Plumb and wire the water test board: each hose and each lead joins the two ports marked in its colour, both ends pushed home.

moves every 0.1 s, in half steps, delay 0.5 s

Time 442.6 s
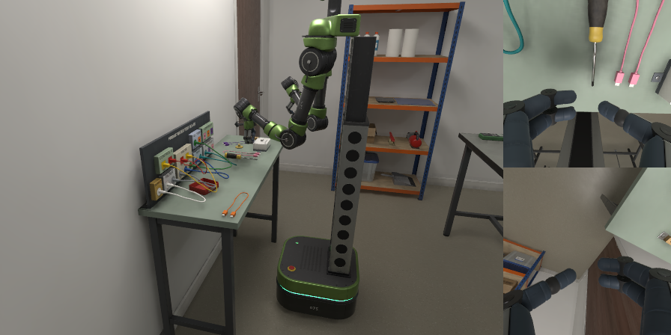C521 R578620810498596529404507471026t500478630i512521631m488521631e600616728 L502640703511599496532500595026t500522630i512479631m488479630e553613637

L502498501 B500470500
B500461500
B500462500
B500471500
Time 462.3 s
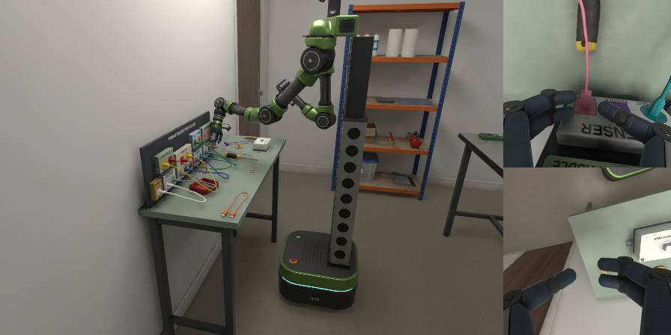C521 R546626801481598511472505404026t500478630i512521631m488521631e616615739 L449643716488599509475506403027t500522629i512479630m488477631e530595675

R443510379499412496500 L575474352505472532500
R452510375501412496500 L580486342505464530500
R464510373501412496500 L579492340504458528500
R478512371501414496500 L581496340504454526500
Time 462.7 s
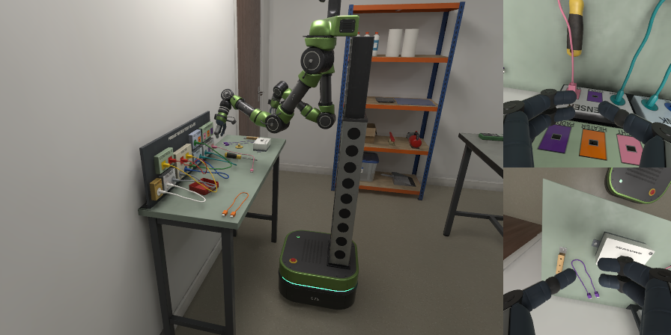C521 R532627783481598499523503403026t500478630i512521631m488521631e618615741 L456630704474596514476508403026t500522630i512479630m488479630e543606664

R492512369501414496500 L582498342503452524500
R501514370503416497500 L582498342502450522500
R503514384501428498500 L578498341502446520500
R496512403501444498500 L569498339503442518500
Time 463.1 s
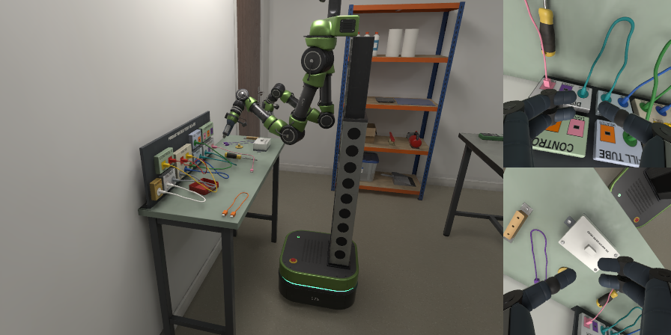C521 R523630762488599491569502427026t500478630i512521631m488521631e617615744 L468625680454588511491508401026t500522630i512479630m488479630e563615648

R491508434499464498500 L557498337502440514500
R491504463500480500500 L544498332501438510500
L542498333500438506500
L549496335497440503500
